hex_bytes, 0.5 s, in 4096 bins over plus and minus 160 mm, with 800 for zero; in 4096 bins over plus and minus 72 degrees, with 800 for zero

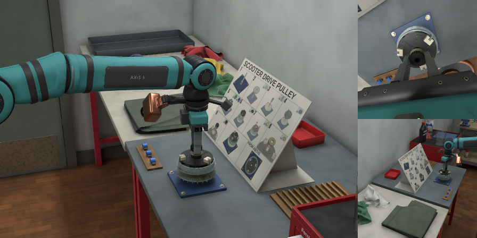R 44 664 1253, 0 100 0, 13 0 -99, 33. Base. Camera 786, 0 42 91, 100 1 0

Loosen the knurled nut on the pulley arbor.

7FD80580A8008007DDFFF800800800
